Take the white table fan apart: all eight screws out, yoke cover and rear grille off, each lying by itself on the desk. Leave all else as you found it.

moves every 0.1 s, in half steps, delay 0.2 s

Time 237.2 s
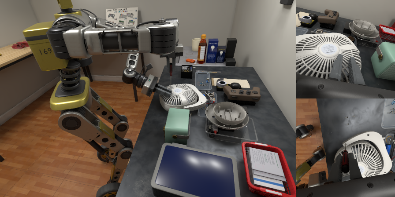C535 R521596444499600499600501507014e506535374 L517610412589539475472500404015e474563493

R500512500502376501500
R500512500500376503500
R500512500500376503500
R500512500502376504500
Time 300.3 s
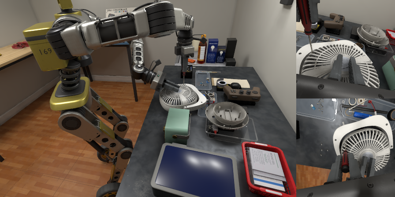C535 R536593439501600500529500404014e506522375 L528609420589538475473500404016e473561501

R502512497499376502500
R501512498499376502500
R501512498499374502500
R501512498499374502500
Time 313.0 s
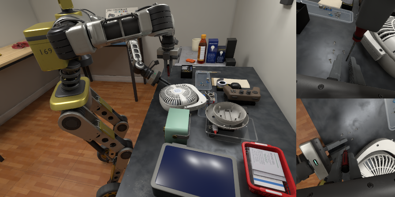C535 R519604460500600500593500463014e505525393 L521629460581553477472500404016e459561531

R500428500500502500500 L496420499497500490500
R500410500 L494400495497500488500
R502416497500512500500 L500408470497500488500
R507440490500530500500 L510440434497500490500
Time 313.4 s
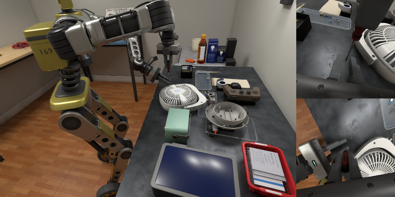C535 R519598460500600500593500463014e505521392 L520622460583551476472500404016e459557534

R512468487502554501500e496472489 L518470403498500493500e552510424
R514486491507574500500 L521488383496502495500e555520404
R519498482506588499500 L523496384e547524398
R517500490510596500500 L521496373498504496500e539524392
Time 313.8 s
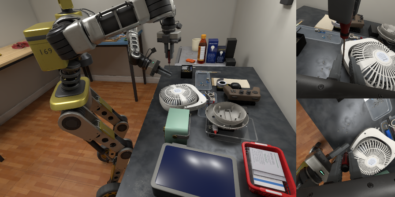C535 R521582457501600497583498444012e503513390 L522606448587544476473500404016e465554528

R518500493513602500500 L519506389
R518500493514606501500 L512520414
R517494500517608500500 L503532440
R515488504519612502500 L499536462
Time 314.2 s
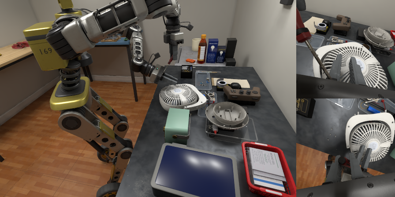C535 R526583449502600493531493405021e503510387 L527605428588541476474500404018e472559509

R515490496516614502500 L501528478
R523502477508604503500
R500502503500490500500 L502502501500500500500
hold
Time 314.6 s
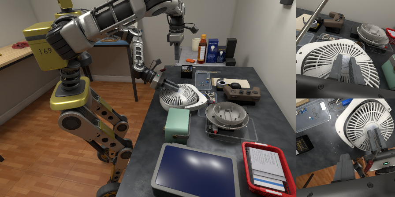C535 R529581447501600499457499410000e503508383 L527609420588540474472499404016e472562501

hold
L500502500
R501500498
hold
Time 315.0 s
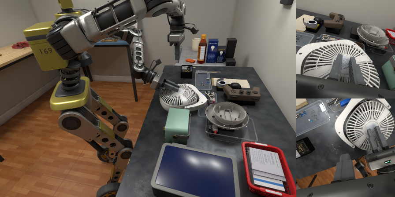C535 R529582447501600498461499408000e503508383 L527609420588539474472499404016e472562502

hold
hold
hold
hold
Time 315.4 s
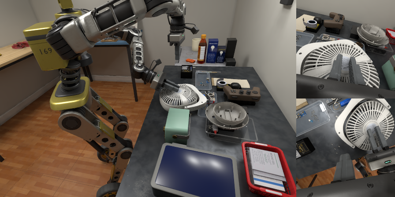C535 R530581447501600499461499408000e503508383 L527609420588540474472500404016e472562502

hold
hold
hold
hold
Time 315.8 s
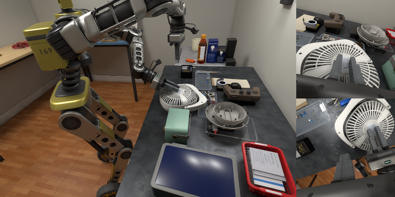C535 R529582447501600499461499408000e503508383 L527609420588540474472500404016e472562502

hold
hold
hold
L489476504
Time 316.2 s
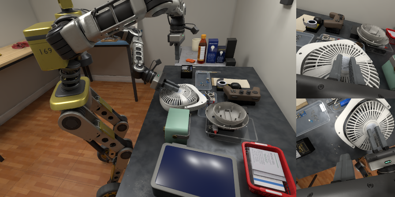C535 R529582447501600499461499408000e503508383 L527609420588540474472500404016e472562502

L479454514500500503500
L475454543501498506500
L472474574502496511504
L470490595502494514500
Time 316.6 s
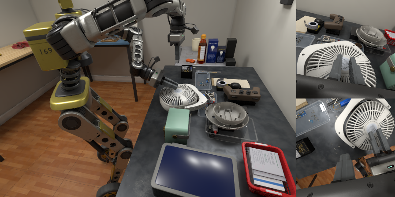C535 R530582447501600499461499408000e503508383 L525604421588540474472499404016e473560504

L473500605502494514500
L473504608502494514500
L472504607504492515504
L470506605504492515500e450460583
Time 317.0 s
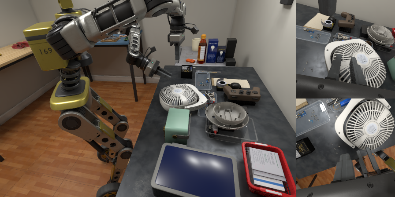C535 R530582447501600499461499408000e503508383 L519601440585549478475498403020e469554521

L472506607504494515500
L472506607504494515500
L472506607504492515504
L470512605504492515500
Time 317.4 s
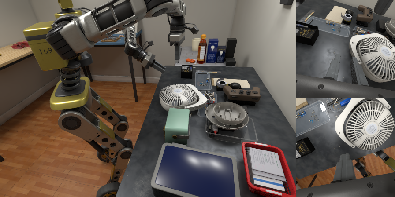C535 R530582447501600499461499408000e503508383 L513602463580558483480498402024e457546540

L469520604501494516503
L468534601502494517500
L469546597502492517500
L471558588504492515500
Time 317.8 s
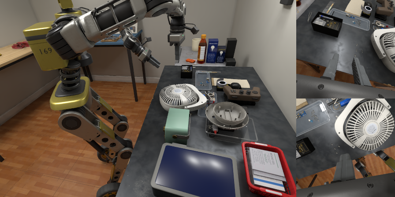C535 R530582447501600499461499408000e503508383 L507604486573567488486498401031e440540554

L472568584504494515503
L471576578504494515500
L473578572504494515500
L474570563502494514500e480516503
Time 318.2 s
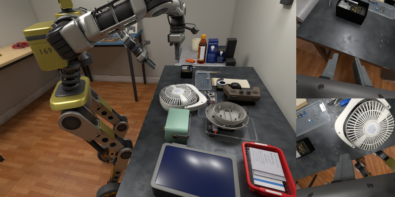C535 R529582447501600499461499408000e503508383 L500616506565575493491499400034e426539559

L479558551502494511500
L487534530
hold
L498500499502500501500
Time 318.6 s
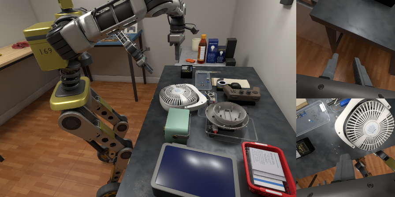C535 R530582447501600499461499408000e503508383 L495631519558582497495499400034e422542560

hold
hold
R499500502510486500510 L477516507496486502500
R499500504520470500508 L452536517495470504500
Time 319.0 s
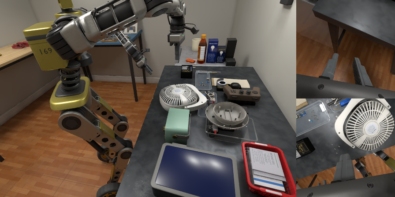C535 R530582447501600499461499408000e503508383 L494633521557582498496500400034e422542560

R499498504527460501500 L434548520494458505500
R498496506530454497505 L427552523492454504500
R498494503531452496500 L423554525492452504500
R498494503532452494504 L422556524492452504500
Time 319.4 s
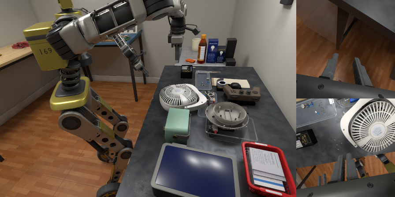C535 R529581448500599511479511403006e503511376 L486639523554584505514497401034e418546560

R499492502532452491500 L421556521491452506500
R496490499528452489504 L423556519491452506500
R497486498527452488500 L422554516491452506500
R495484496528452486505 L422556514492450507500
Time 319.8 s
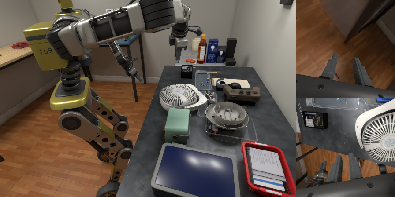C535 R529580449497594534515534407015e503517364 L469651529547586518548492413034e413552559

R498484493528452483500 L423556512494450505500
R497482490529452482505 L424556508492452504500
R494480488527452481500e489524464 L424554505491452506500e500530487
R494478485526452479505 L424554500491452506500
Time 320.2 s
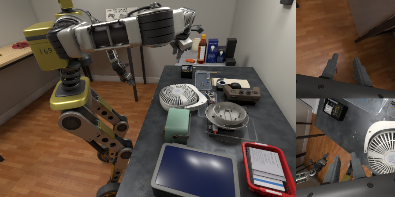C535 R528577448492586550549547427024e502524355 L452663532535589528577490436034e411559557

R495476484525452477500 L425556496491452506500
R494476478525454474505 L425556493492452507500
R492472474525456474500 L427554490492452507500
R490470470523456473500 L428554486491452506500
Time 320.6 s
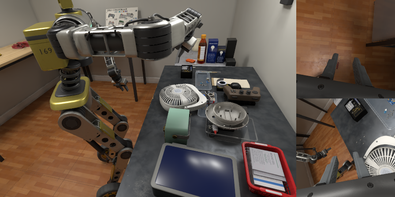C535 R527572445484577562578548460034e499529348 L436675532521592532594490468034e410566554

R490468467522454471500 L429556484492452504500
R488468463520454470500 L428554483492452504500
R487464455520456467500 L429554481491452506500
R481460448518456466500 L432554481491454506500
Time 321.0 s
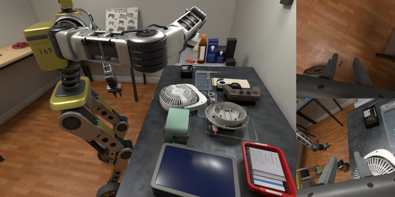C535 R525565438478569568594534496039e496533342 L420687530505595531600493504034e408574550

R478456440515456466500 L436548482494458505500e491530476
R474456435511456466500 L445540486494464505500
R473460437506462469500 L469524491496478502500
R475466443504470475500
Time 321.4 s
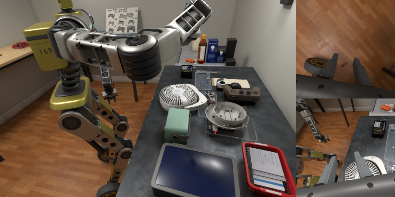C535 R521557427472566569595509530039e491533335 L405699526492596525593498538034e405581544

R485480466501482486500
Re497490498
hold
hold
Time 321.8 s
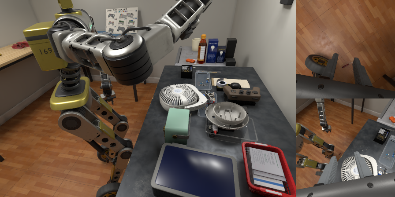C535 R516550416470570565586490550039e486532329 L401702525489597523588499547034e404583542

R500500500
hold
B499500498
B497500490
B494500480
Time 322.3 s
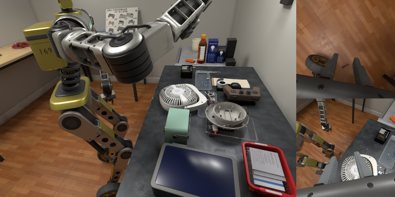C535 R516550416469570565586491551039e487531329 L401702525489597523589500547034e404583542

R500500497 B491500468
B488501458
B486501449
B484501442
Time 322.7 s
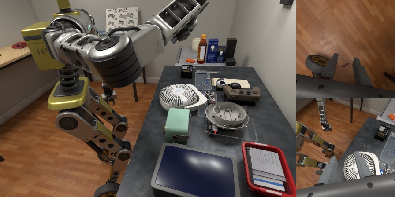C535 R513550410473570566588491546039e478531324 L404702524490597523591500542034e408583542

R498500499 L503500500 B482501434
B480501428
B478501424
B477502422
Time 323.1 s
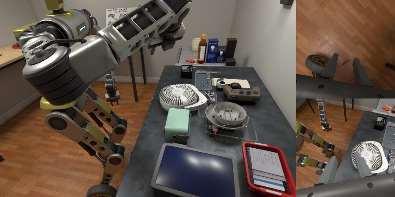C535 R501550390485570570595491530039e452531312 L414702522494597525597500525034e420583539

B477502421
B478502421
R500500500 B479501422
B479501425
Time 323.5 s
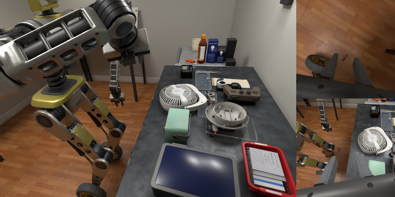C535 R479550368501570571599491507039e414531304 L425702517500597525600500502034e435583532

B480501431
B482501437
B485501444
B487501453
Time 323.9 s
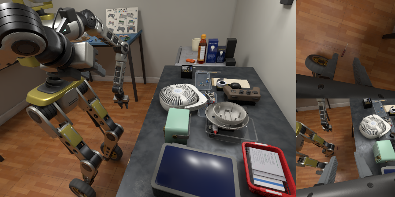C535 R454550352517570569598491485039e376531304 L435702510506597525598500480034e448583522

R502500501 L499500502 B489501463
B492500473
B496500483
R503502500 L499500502
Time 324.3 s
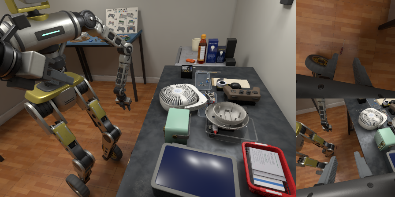C535 R437550346527570566595491470039e352531309 L440702504509597524594500466034e455583514

hold
hold
hold
hold
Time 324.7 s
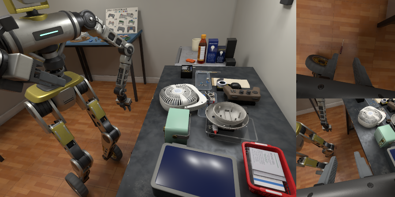C535 R434550345529570565594491468039e348531310 L441702503510597523593500463034e456583512

R500502500 L500504500
R500510500e500512500 L500512500e500512500
R500524500e500524500 L500522500e502522501
R500534500e500534500 L500532500e502534501
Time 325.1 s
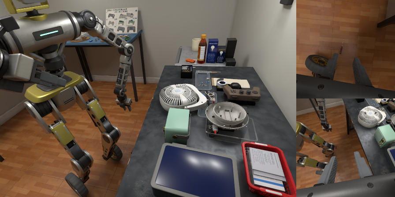C535 R434550345529570565594491468039e348531310 L441702503510597523593500463034e456583512

R500542500e500540500 L500542500e500540500
R500550500e498546499 L500550500e495548496
R500550500e498544499 L500550500e496546495
R500542500e500542500 L498544499e500542497
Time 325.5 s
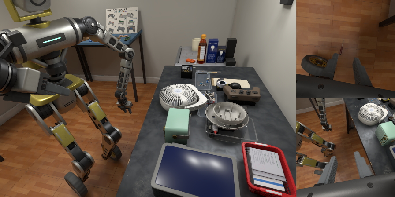C535 R433559345529570565594491468039e348537310 L441710503510597523593500463034e456590512

R500540500e500540500 L500540500e500540500
R500542500e500540500 L500540500e500540500
R500540500e500540500 L500538500e502540501
R500540500e500542500 L500540500e502540501
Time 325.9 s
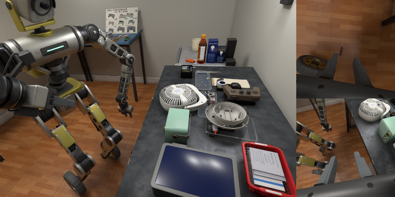C535 R434568344529570565594491468039e348547310 L441720503510597523593500463034e455600511

R500540500e500542500 L502542501e499542502
R500542500e500542500 L500544500e498544499
R500542500e500542500 L498544499e498542499
R500540500e500540500 L500538500e502540501
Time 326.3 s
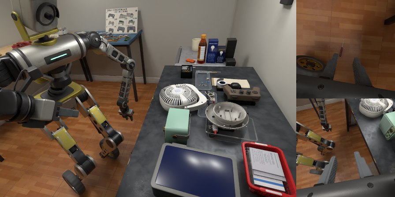C535 R433577344529570565594491468039e348556310 L441729503510597523593500463034e455609511

R500542500e500542500 L500540500e502540501
R500540500e500542500 L502540501e502540501
R500540500e500542500 L500542500e500542500
R500540500e500542500 L500542500e500542500
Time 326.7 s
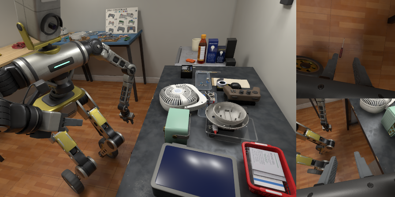C535 R433586344529570565594491468039e348565310 L441738503510597523593500463034e455618511

R500542500e500542500 L500542500e500542500
R500540500e500540500 L500538500e500540503
R500534500e502538501 L500532500e504536505
R500522500e503530500 L500522500e505526506
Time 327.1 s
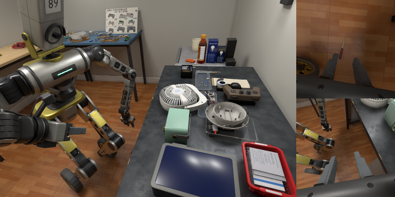C535 R433595344529570565594491468039e348574310 L441747503510597523593500463034e455627511

R500510500 L500512500
hold
hold
hold
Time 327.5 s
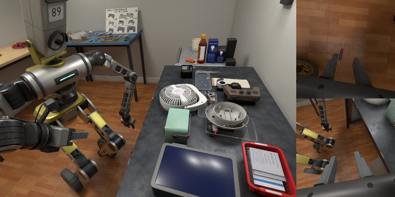C535 R433599345529570565594491468039e348580310 L441751503510597523593500463034e456632512

hold
L498508499492500504500
L496516499482500507500
L497518500478502509500
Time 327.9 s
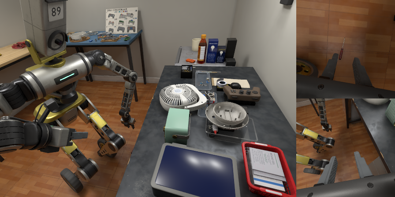C535 R433599344529570565594491468039e348580310 L441751503510597523593500463034e456632512

L496516499481502508500
L498510499488500506500
hold
hold
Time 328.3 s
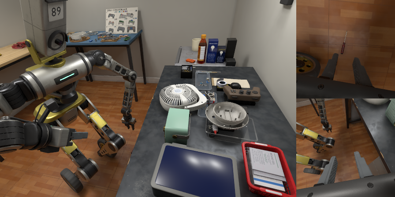C535 R433599344529570565594491468039e348580310 L440755503504600509593500462034e455632514

hold
R500504500 L500504500
R500512500e500512500 L500512500e500512500
R500522500e500524500 L498522499e502524501
R500534500e500536500 L500534500e502534501
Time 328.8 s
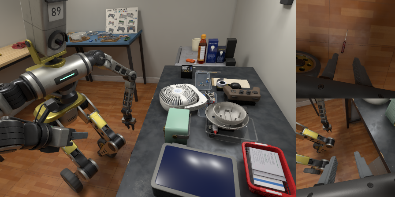C535 R433599344529570565594491468039e348580310 L440755503503600508593500463034e454632514

R500542500e500542500 L502544501e498542499
R500552500e498546499 L500552500e495550494
R500548500e500542500 L498548499e496546495
R500542500e500540500 L500542500e498542499
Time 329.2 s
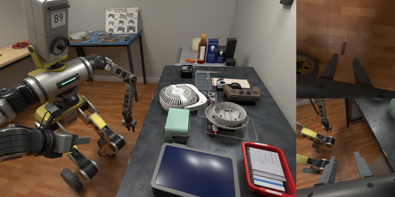C535 R433607344529570565594491468039e348587310 L440762503503600508593500463034e454639514

R500540500e500540500 L500540500e500540500
R500542500e500540500 L500540500e500540500
R500540500e500540500 L500538500e502540501
R500538500e500540500 L500540500e502540501
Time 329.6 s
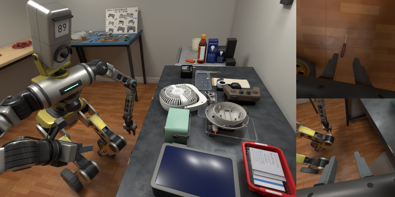C535 R433616344529570565594491468039e348596310 L440772502503600508593500463034e454648513

R500540500e500542500 L500542500e500542500
R502542501e500542500 L500542500e500542500
R502542501e500542500 L500542500e500542500
R500542500e500542500 L500542500e500542500
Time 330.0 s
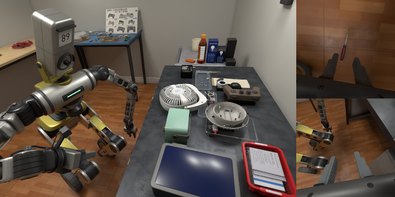C535 R433625344529570565594491468039e348605310 L440781502503600508593500463034e454657514

R500540500e500542500 L502540501e500540500
R500540500e500540500 L500540500e500540500
R500540500e500540500 L500540500e500540500
R500540500e500540500 L500540500e500540500
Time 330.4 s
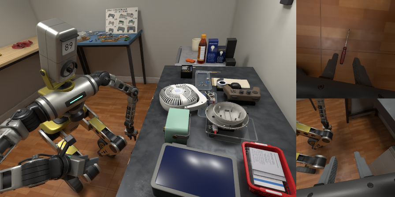C535 R434634344529570565594491468039e348614310 L440790502503600508593500463034e454666513

R500536500e500538500 L500536500e503536502
R500528500e502536501 L500528500e507530508
R500516500e502524501 L500516500e505518506
hold
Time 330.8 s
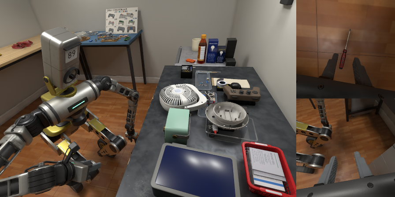C535 R434643345529570565594491468039e348623310 L440799503503600508593500463034e454675514

hold
hold
hold
hold
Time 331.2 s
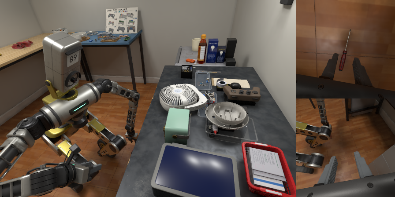C535 R434645345529570565594491468039e348625310 L440800503503600508593500463034e455677515

L500520500
L501540498
L500550497
L500552500
L499552502
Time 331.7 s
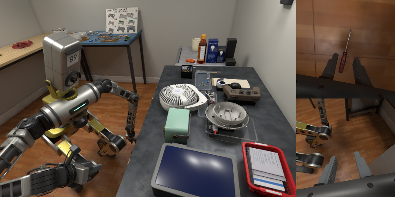C535 R434645345529570565594491468039e348625310 L440805502503600508593500463034e453680512

L500544500
L500526497
hold
hold
